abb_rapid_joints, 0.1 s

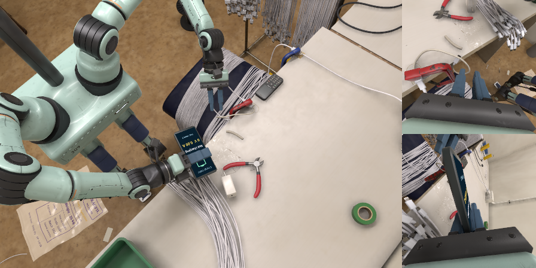R joints -5 52 11 108 107 36 -72, 406 155 107, 26 90 -34, 27 27 93, 13. L joints 106 65 80 124 117 -31 -49, 288 323 27, 49 -49 -72, -71 -70 0, 20. Torso joints 307. Camera 690 -8 986, -35 21 -91, 71 69 -12
T_ROB_R: MoveAbsJ [-5.3,51.6,11.4,107.6,107.1,36.0,-72.4], vmax, fine, tool0;
T_ROB_R: g_MoveTo 12.7;
T_ROB_L: MoveAbsJ [106.0,65.3,80.2,124.1,117.4,-31.4,-48.7], vmax, fine, tool0;
T_ROB_L: g_MoveTo 20.0;
Set_torso [307.2];

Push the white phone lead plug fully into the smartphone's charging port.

T_ROB_R: MoveAbsJ [-5.3,51.6,11.4,107.6,107.1,36.0,-72.3], vmax, fine, tool0;
T_ROB_R: g_MoveTo 0.0;
T_ROB_L: MoveAbsJ [105.1,65.2,79.4,123.9,116.8,-30.6,-48.0], vmax, fine, tool0;
